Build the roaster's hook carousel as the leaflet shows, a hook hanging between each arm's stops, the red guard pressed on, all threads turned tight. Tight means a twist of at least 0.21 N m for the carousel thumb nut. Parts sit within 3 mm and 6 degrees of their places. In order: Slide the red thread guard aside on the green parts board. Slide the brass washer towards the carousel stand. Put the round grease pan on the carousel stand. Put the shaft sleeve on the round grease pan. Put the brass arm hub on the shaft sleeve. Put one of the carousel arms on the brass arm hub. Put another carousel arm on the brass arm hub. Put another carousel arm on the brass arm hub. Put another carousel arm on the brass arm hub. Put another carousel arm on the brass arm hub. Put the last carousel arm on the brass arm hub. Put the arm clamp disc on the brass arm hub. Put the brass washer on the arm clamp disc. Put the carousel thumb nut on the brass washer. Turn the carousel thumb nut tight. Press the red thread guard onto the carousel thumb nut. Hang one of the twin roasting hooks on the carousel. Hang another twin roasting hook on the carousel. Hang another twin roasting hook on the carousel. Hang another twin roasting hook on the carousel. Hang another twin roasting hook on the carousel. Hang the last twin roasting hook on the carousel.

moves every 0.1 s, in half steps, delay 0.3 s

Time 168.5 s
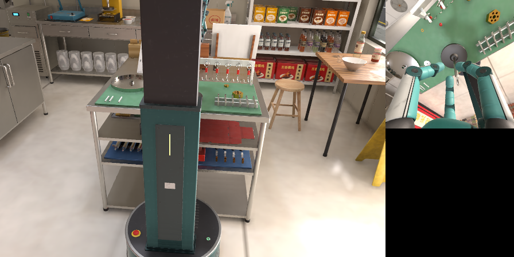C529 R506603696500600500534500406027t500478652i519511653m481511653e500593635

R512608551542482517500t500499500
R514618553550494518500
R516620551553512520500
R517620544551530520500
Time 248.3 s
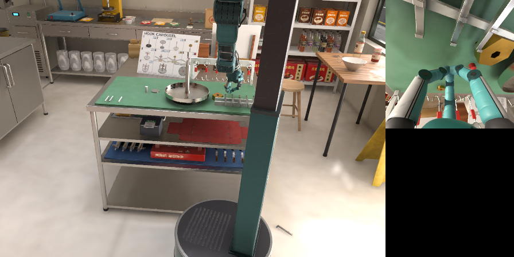C529 R561678686485594530406476526000t500494652i506503652m494503653e542612608

R500488498t500503498i497498498
R500480500
R500476500
R500478500
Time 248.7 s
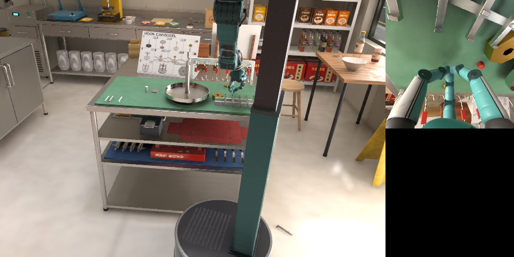C529 R565678688485594530406476526000t500493653i507504653m493504654e545609611

R500486500
hold
Rm505497497
hold
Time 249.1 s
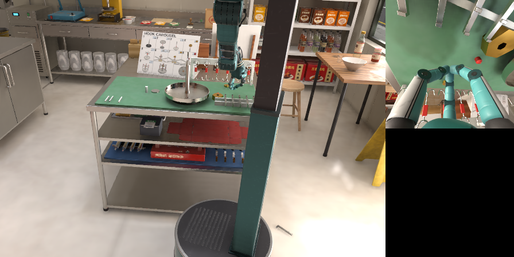C529 R565673688485594531406477526000t500492653i507504652m493504654e544610610

R496500498500498498500t500503498
R479500494495486491500
R456500489490472481500i497498498
R432500484487456471500t500494500i505503500m496502499
R417502477486448465500t500498499i501501499m499501498
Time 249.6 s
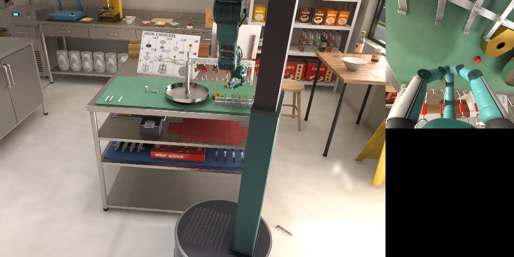C529 R565673688486594530406478524000t500492653i507504652m493504654e544610610

R425504478488454469500t500491500i507504501m492505500
R446506482491464477500t500488500i511506500m488507500
R475504491496480486500t500484501i515509501m485509501
R494502499500494496500t500483500i516509500m484509500
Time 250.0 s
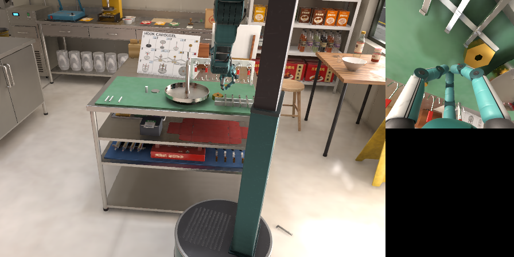C529 R550673684499598518400500493004t500489652i509505652m492505652e535613607

Rt500483500i516509500m484509500
R500500500t500484500i515509500m485509500
hold
hold
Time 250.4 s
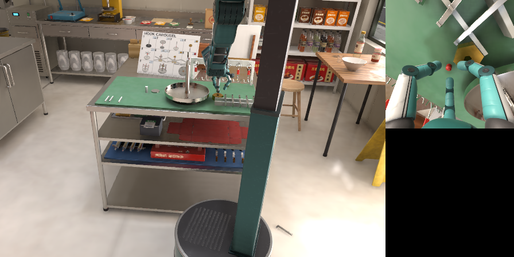C529 R545674682506599515402509480043t500469652i525515652m475515653e530616604

Rt500499500i502501500m498501500
hold
hold
R500506500
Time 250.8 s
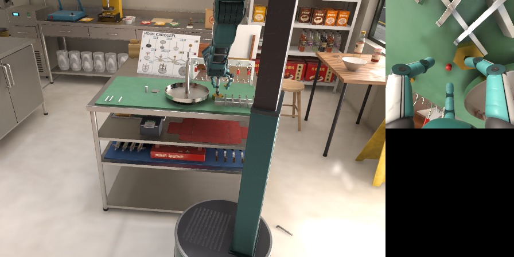C529 R545674682505599515402508481070t500456653i538522653m462522653e530616604

R500514502
R500514502
R500510500
R500506500
R500504500
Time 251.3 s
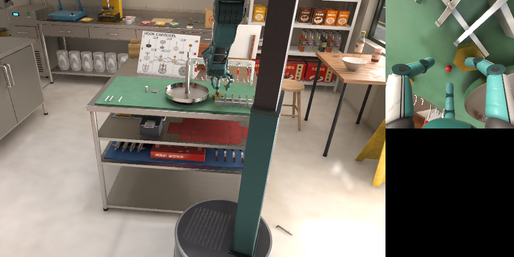C529 R545676682505599515402508481070t500456653i538522653m462522653e530615604

R503502506
R508502513
R510502517500500500500
R512502519
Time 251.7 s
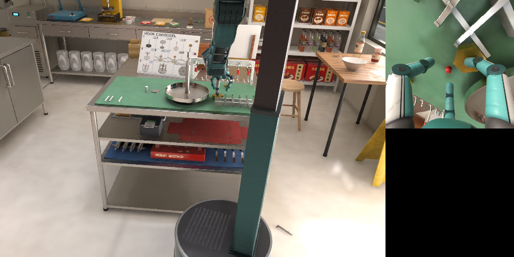C529 R545677682505599515402508481070t500456653i537521652m462522653e530615605

R516502518i494497500
R520502520i491495500
R522502520i489494500
R522502520i488493500
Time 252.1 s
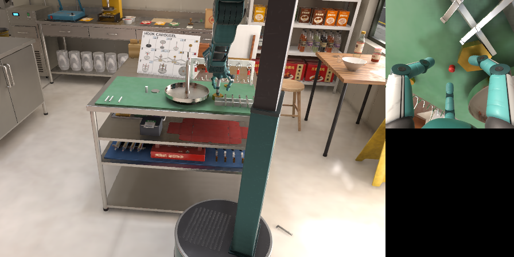C529 R547677685505599514402508481076t500456653i545526652m462522653e530613608

R524502517i487492499
R526502517i487492499
R526502515i486492499
R526502513
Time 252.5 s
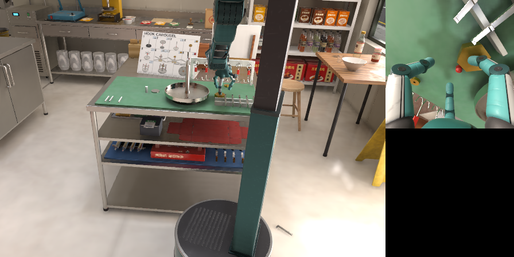C529 R550677688505599514402507481075t500456653i543525653m462522653e532610612

R528502513i489494498
R530500513
R531500511
R529500509
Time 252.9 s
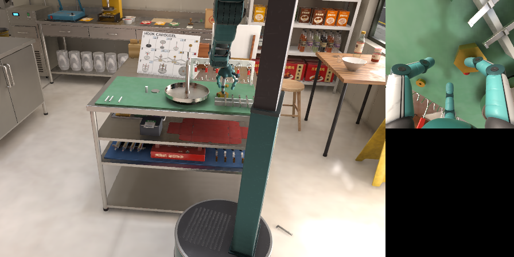C529 R555677690505599514402507481070t500456653i537521653m462522653e534607614

R521500506i496498500
R510498503i497498500
R506482501i498499500
R504466500i499500500
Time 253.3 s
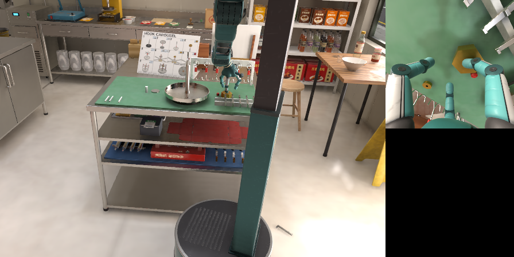C529 R560677692505599514402507481067t500456653i533519652m462522653e536605616

R502472500i500500499
Ri504503500
Ri505503501
hold
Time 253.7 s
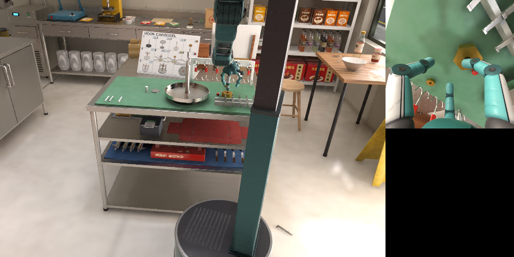C529 R561672692505599515402508481066t500456653i532518652m462522653e537606615

R500500502502502502500t500501500m501499500
R502500504511520509500
R503498508522540516500i499499500
R503498510533558520500t500501500i499500500
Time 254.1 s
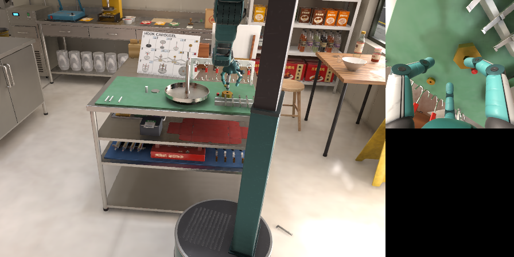C529 R561672692505599515402508481069t500456653i537521653m462522653e537607615

R503498512539572526500
R503498512543578527500
R502498514546580529500
R501498512546580529500
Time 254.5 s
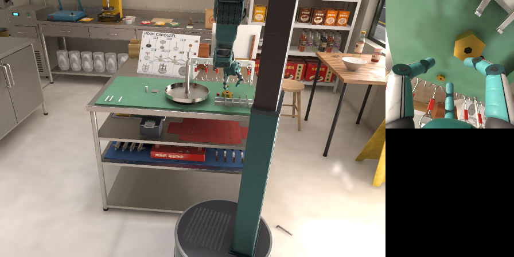C529 R561672695501594533401496515068t500458653i536521653m463521653e538608614

R503494510544582531500
R503492506544580531500
R502492504544580531500
R500492502542580533500
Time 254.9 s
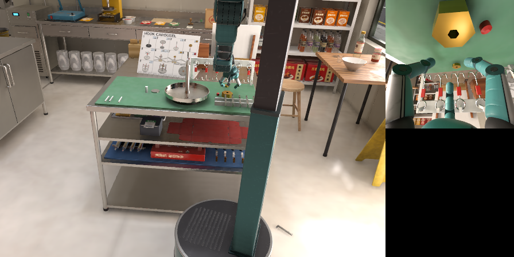C529 R562671698511579560430463561068t500458653i536521653m463521653e538612609

R500492500542580535500
R500492496541580538500
R499492494539580540500
R499496490537580542500
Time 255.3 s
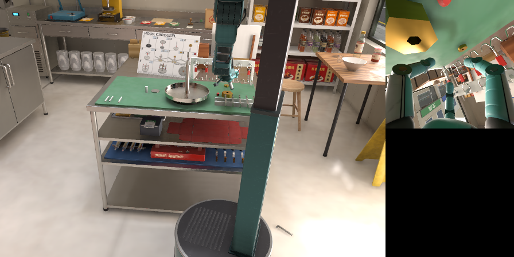C529 R562669699531565570478433571068t500458653i536521653m463521653e537614606

R498500486535580542500
R496502482531580545500
R496504482529580547500
R496504482528580549500
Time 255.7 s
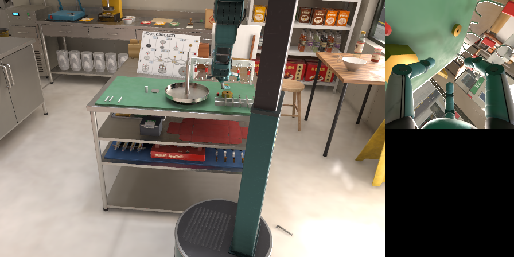C529 R563667697557557559544418537068t500458653i536521653m463521653e535616604

R496506482526578549500
R496506482524578550500
R494506483520580552500
R494508483518580554500
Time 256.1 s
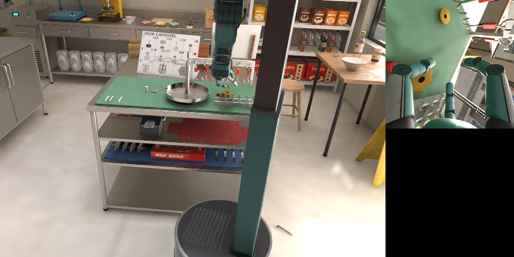C529 R562668693563569535577439482068t500458653i536521653m463521653e536616603

R494510483516578555500
R494510483514578555500
R494510483512578555500
R496512482510576555500
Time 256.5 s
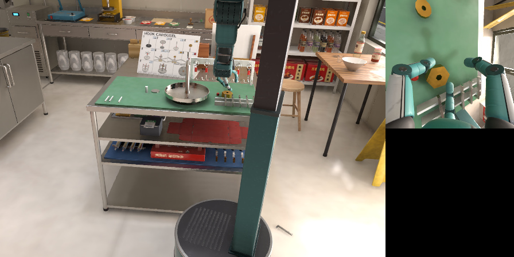C529 R561670689550585515571470436068t500458653i536521653m463521653e538616603

R496514484508572553500
R497512488505560544500
R495510491502546534500
R497506494502526518500
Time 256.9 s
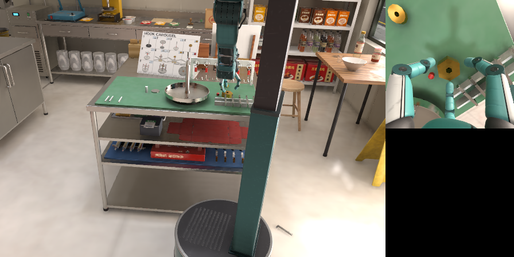C529 R558673685511599504521502402068t500458653i536521653m463521653e542617601

R498504498501508506500
hold
hold
R500514500500500498500
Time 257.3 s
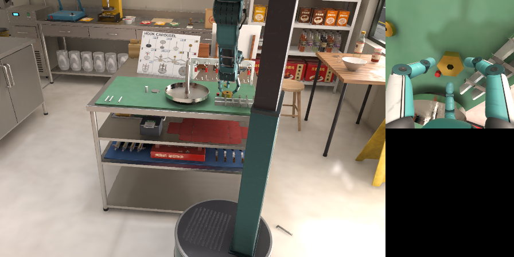C529 R557675683492599506492505400068t500458653i536521653m463521653e544619598

R500530500500502498500i499499500m501499500
R500534500t500504499i494497499m505497499
R500530500t500502500i499499500m502499500
R500518500
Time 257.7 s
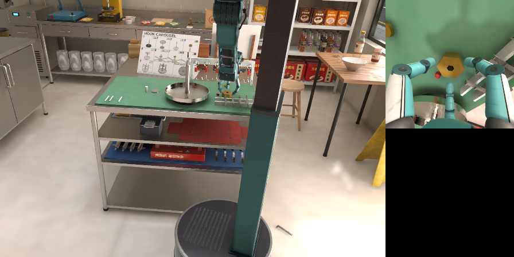C529 R557677683492599506492505400068t500458653i536521653m463521653e544618598

Ri502501500
hold
Rt500503500i497498500m503498500
Rt500505500i496497500m505497500
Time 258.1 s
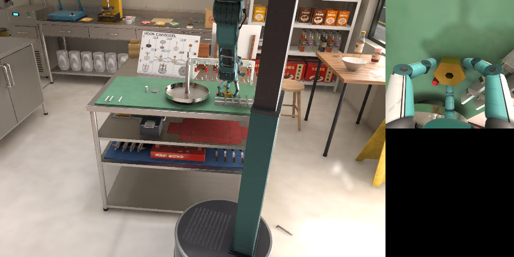C529 R557683683492600506491505401063t500460653i535520653m466520653e544618599

Rt500505500i496497500
Rt500505500i495497500m505497500
Rt500505500i499500500m501500500
Rt500505499i494496498m507496498
Rt500514495i481489492m520489492
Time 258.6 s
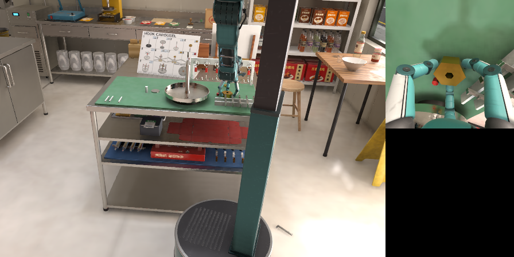C529 R557682683492600506491505401054t500465653i531518653m469518653e544618599

Rt500524490i470483485m531482484
Rt500526489i468481483m533481482
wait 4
R500492498
R500488498
R500482502
R500482502
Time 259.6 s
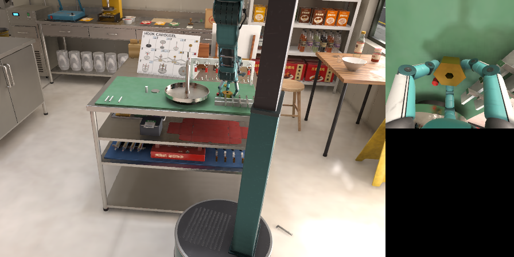C529 R557683683492600506491505401050t500467652i529517652m471517652e544618599

R500486500
R500490498
hold
hold
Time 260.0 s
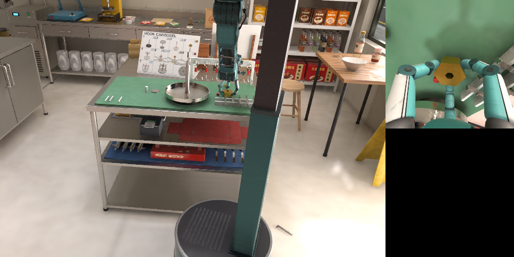C529 R557680683492600506491505401050t500467652i529517652m471517652e544618598

R513496509500486498500
R528496517499472494500
R536494520497466492500
R536496520495464493500
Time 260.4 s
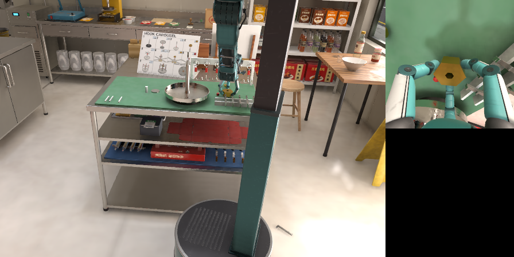C529 R557680683492600506491505401050t500467652i529517652m471517652e544619598

R536494520497464488500
R532492518496464484500
R528492517496464480500
R526490519498464478500
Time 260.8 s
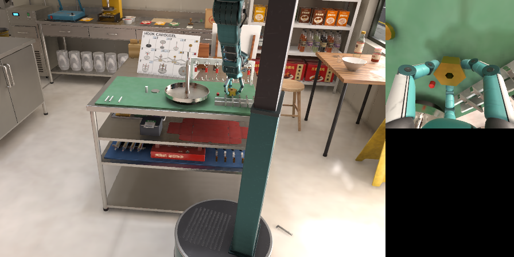C529 R565680688497600501519502402050t500467652i529517652m471517652e549612606

R524490519497466476500
R524490517497466474500
R520492514499470470500
R511492511504474467500
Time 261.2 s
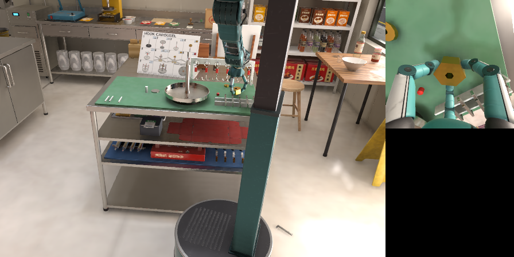C529 R571679691510600499541495409050t500467652i529517652m471517652e553604614

R507494507506476465500
R506494503506476465500
R509494505506476465500
R509496505506478463500
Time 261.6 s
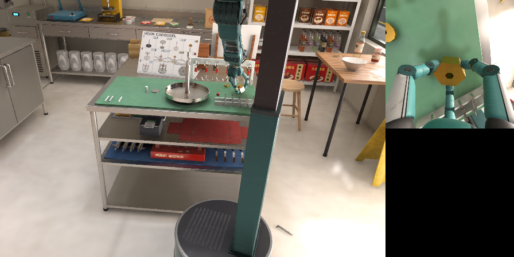C529 R576678695531595504559484421050t500467652i529517652m471517652e551602617

R506496503510482463500
R500498500512484462500
R498500496514486462500
R498502496516488462500
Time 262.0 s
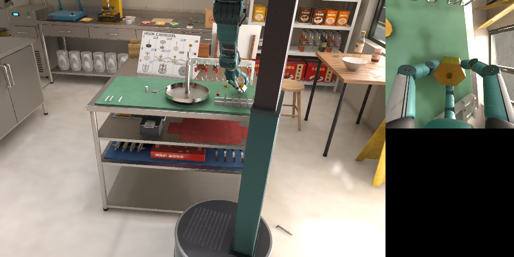C529 R579677697557581517566468432050t500467652i529517652m471517652e545608613

R498502496516490462500
R498502496516490462500
R498500496514488464500
R498502496513490468500
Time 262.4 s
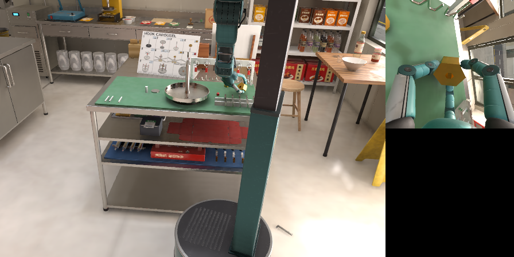C529 R579677697573562529562458434050t500467652i529517652m471517652e540614605

R498498498508494481500t500525489i469483484m532482483
hold
hold
hold
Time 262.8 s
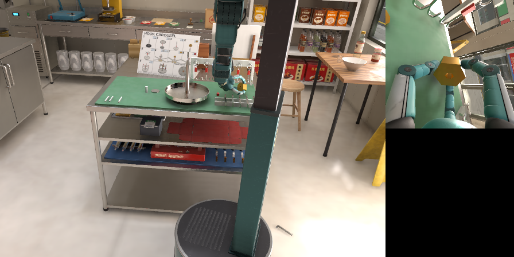C529 R579677696584536541555449434050t500467652i529517652m471517652e537617602

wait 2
R500496498i469483484
Ri469483484
Ri469483484
Ri469483484
